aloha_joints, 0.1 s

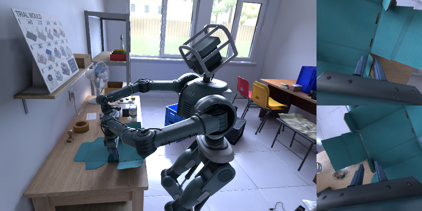R joints 85 21 -97 56 -73 99 -133, 510 -155 101, -41 4 -91, 18 98 -4, 31. L joints 76 16 -90 71 85 -87 57, 494 56 50, -15 0 -99, -2 100 1, 23. Torso joints 357. Base. Camera 370 893 703, -10 -92 -38, -99 9 6
[1.327, 0.271, -1.566, 1.247, 1.487, -1.524, 0.995, 0.21, 1.478, 0.361, -1.690, 0.984, -1.280, 1.722, -2.328, 0.28, 0.357, 0.000, 0.000, 0.000]

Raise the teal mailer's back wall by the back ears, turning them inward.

[1.317, 0.194, -1.540, 1.049, 1.582, -1.622, 0.873, 0.21, 1.447, 0.284, -1.702, 0.847, -1.303, 1.769, -2.558, 0.25, 0.357, 0.000, 0.000, 0.000]
